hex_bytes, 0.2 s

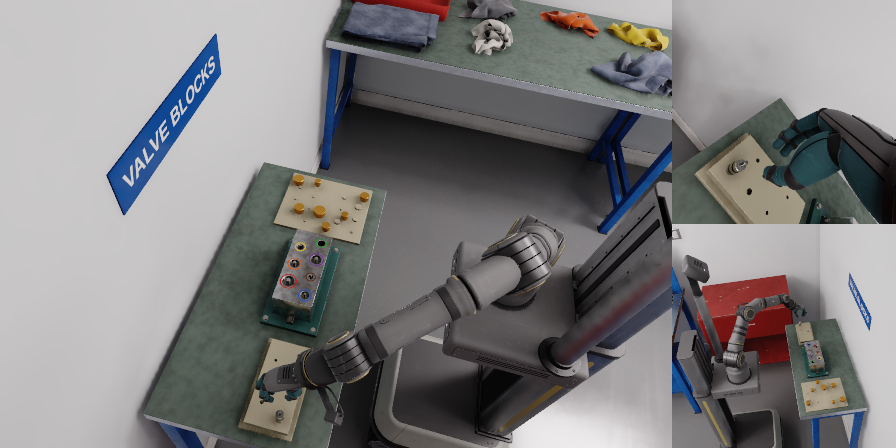R -26 889 287, 0 100 0, -100 0 9, 21, tips 13 22 105, 20 56 105, 6 57 105. Base. Camera 1018, 7 78 62, 100 -9 0

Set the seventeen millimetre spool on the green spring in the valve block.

84780191C800800800BCE800800800800800800800800800800800800
